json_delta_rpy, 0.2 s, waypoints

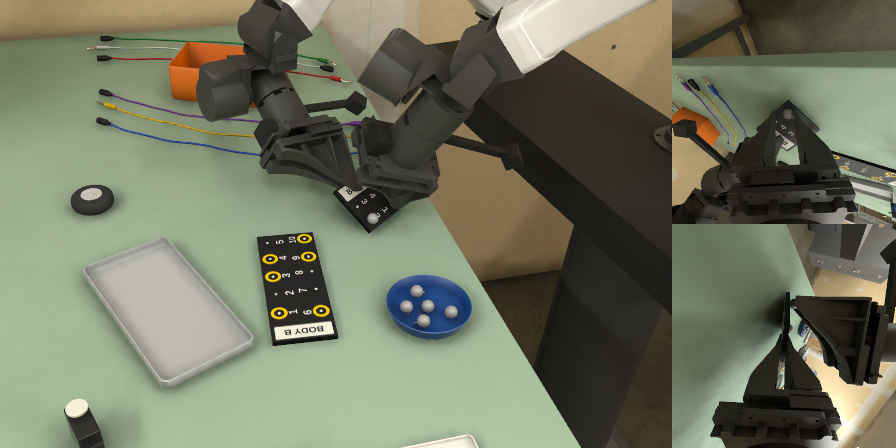R 447 -68 34, -16 86 -49, -25 45 86, 5. L 396 -38 28, 25 -45 -86, 23 89 -40, 26. Camera 776 644 563, -32 -73 -60, -93 38 3

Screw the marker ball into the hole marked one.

{"right": {"position": {"x": 0.2, "y": 0.1, "z": 0.1}, "rotation": {"roll": -0.1, "pitch": 0.1, "yaw": 0.0}, "grip": 0.00}, "left": {"position": {"x": -1.8, "y": 1.4, "z": -7.1}, "rotation": {"roll": -3.3, "pitch": 11.7, "yaw": 20.2}}}
